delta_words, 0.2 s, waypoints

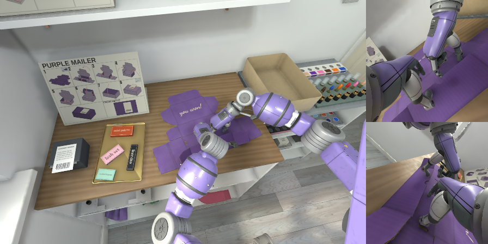R 162 731 446, -1 100 1, -92 0 -39, 41, tips 12 9 124, 15 88 126, 6 44 73, -10 41 64. L 88 711 403, -3 99 12, 22 13 -97, 31, tips 15 -15 107, 16 -77 107, 6 -44 75, -10 -40 66. Base. Camera 1548, 0 82 57, 100 0 0

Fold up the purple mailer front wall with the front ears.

R right 2 down 9 away 2 tipnear 1 open 6t502495500i501501500m500500499r500499499 L up 2 near 3 tipaway 3 cw 3 tipleft 3 open 11t499510514i499489516m500500500r500500500 B500500500
